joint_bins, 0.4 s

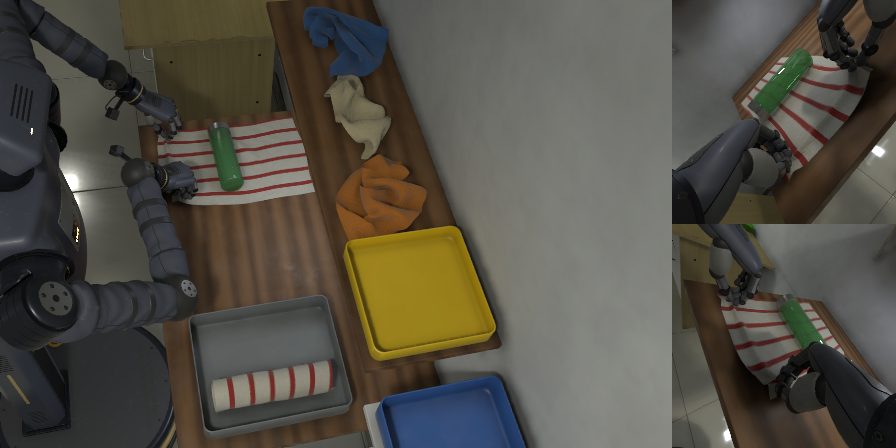R joints 45 -14 -92 89 11 -81 66, 331 255 889, 3 2 -100, 82 58 3, 0, tips 16 43 122, 20 57 125, 5 57 125, -12 53 122, -27 55 109. L joints 81 105 -129 114 75 -6 -7, 323 453 873, 6 -2 -100, -95 30 -6, 0, tips 15 -46 121, 21 -58 124, 4 -57 123, -12 -57 122, -27 -59 109. Torso joints 780. Base. Camera 297 -816 2424, 23 50 -84, 97 -23 12

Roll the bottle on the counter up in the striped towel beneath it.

128 128 128 128 128 128 128 0 128 128 128 128 128 128 128 128 128 128 128 128 128 128 128 122 128 132 128 134 130 122 0 128 127 128 128 129 128 129 129 128 128 129 128 128 130 128 128 128 128 128
